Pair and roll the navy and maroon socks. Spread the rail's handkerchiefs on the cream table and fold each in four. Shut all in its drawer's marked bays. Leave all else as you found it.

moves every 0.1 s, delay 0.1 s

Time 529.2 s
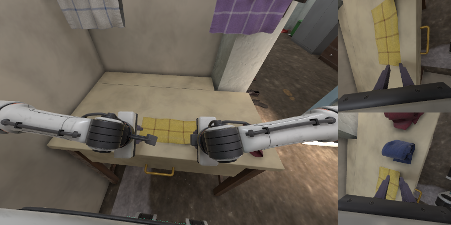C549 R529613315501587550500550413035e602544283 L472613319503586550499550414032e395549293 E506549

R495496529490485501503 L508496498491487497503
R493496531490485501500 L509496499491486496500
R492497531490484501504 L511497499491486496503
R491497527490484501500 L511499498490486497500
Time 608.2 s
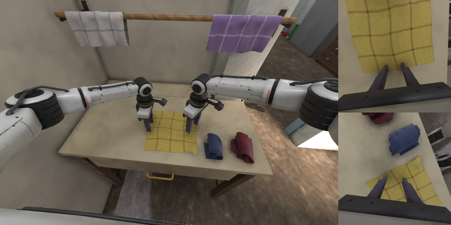C549 R531635342500600500435500424051e582543293 L476643351500600500489500401048e421557303 E506549

R502504503501481500500e499499501
R503504503501482500500
R502504502500482500497
R503507502500482500500
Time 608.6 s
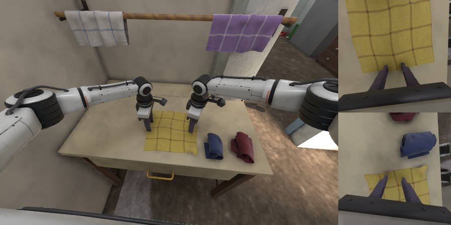C549 R532636343500600501456501410051e582543293 L476643351500600500489500401048e421557303 E506549

R502509503500482500500
R502510503500484500500
R502510502500486500500
R501509501500491500500
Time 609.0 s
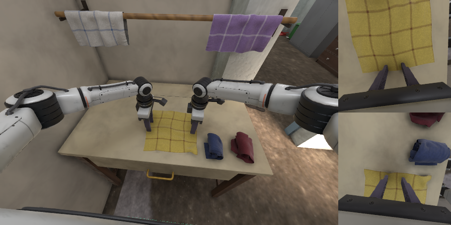C549 R533640344500600500484500401048e581546293 L476643351500600500489500401048e421557303 E506549

R500506501
R500504500
R500504500
R500504500
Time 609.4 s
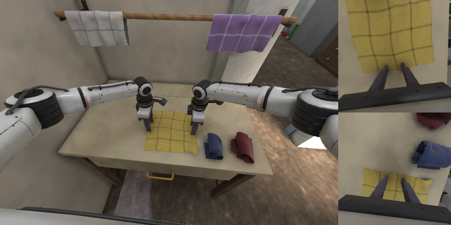C549 R533642345500600500489500401048e580548292 L476643351500600500489500401048e421557303 E506549

hold
R500503500
hold
R500504500
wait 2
R500504500500500500490 L500503500500500500490
R500504500500500500490 L500504500500500500490
R500504500500500500490 L500504500500500500490
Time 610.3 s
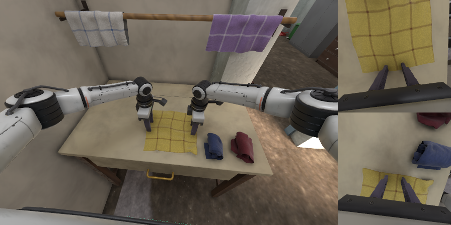C549 R533643345500600500489500401048e580548293 L476643351500600500489500401047e421557303 E506549

L500504500500500500490
R500504500500500500490
R500504500500500500490
hold
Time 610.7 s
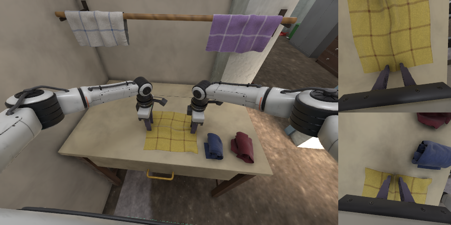C549 R533643345500600500489500401028e580549293 L476643351500600500489500401038e421557303 E506549

hold
hold
R500504500500501500490 L500504500500500500490
R500504500500501500490 L500504500500500500490
R500504500500500500490
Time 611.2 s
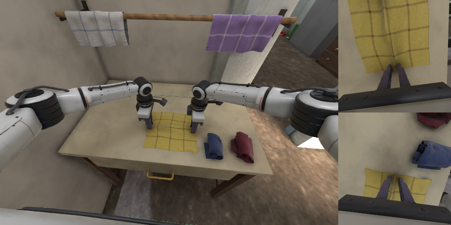C549 R533643345500600500489500401028e580548293 L476643351500600500489500401019e421557303 E506549

hold
R501504500500500500491 L500504500500500500490
R501504500500500500491 L499504500500500500490
R501504500500500500491 L499504500
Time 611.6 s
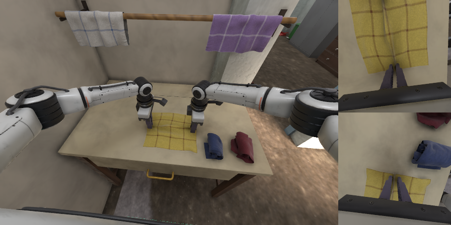C549 R533643345500600500489500401019e580548293 L476643351500600500489500401009e421557303 E506549

hold
R501504501500500500495 L499504500500500500495
R501504501500501500495 L499504500500500500495
hold
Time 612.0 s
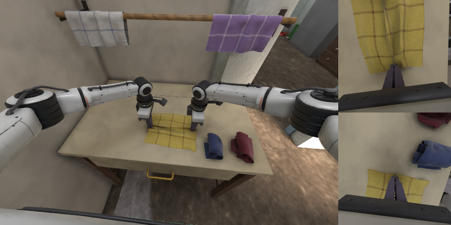C549 R533643345500600501489501401002e580548293 L476643351500600501489501401002e421557303 E506549

hold
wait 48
R501497499 L499497499
R501490499501500500500e505489501 L499490499
R501482500 L499482500501499500500
